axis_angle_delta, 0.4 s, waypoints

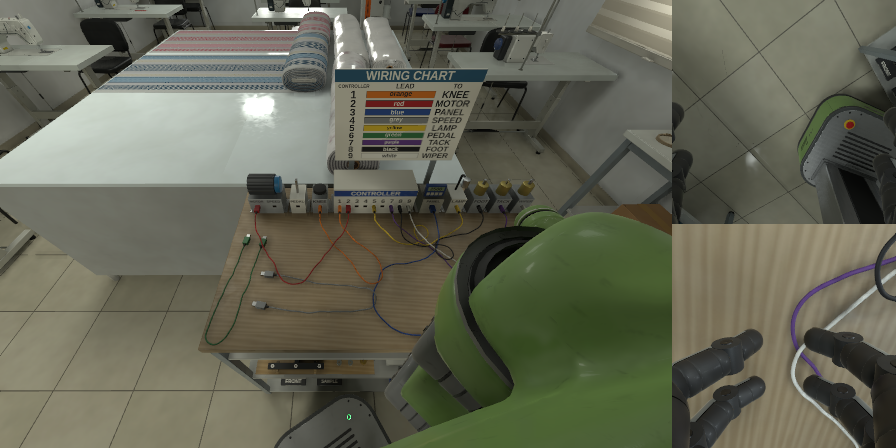R 212 -594 58, 12 -8 -99, 93 -34 14, 26, tips 18 -21 146, 18 21 146, -18 21 146, -18 -22 146. L 299 499 26, 0 0 -100, 38 -93 0, 126, tips 18 74 147, 18 -74 147, -18 -74 147, -18 74 147. Base. Head -30 50. Camera 98 -39 719, 56 -32 -76, -50 -87 0

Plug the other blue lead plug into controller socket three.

right position: -0.4 0.0 -0.1; rotation: 0.11 0.23 -0.97 1.7; thumb: 0.0 -0.1 0.0; index: 0.0 0.0 0.0; middle: 0.0 0.1 0.0; ring: 0.0 0.0 0.0
left position: 0.0 0.0 0.0; rotation: 0.65 0.76 0.04 0.1
base: 0.0 0.0 0.0
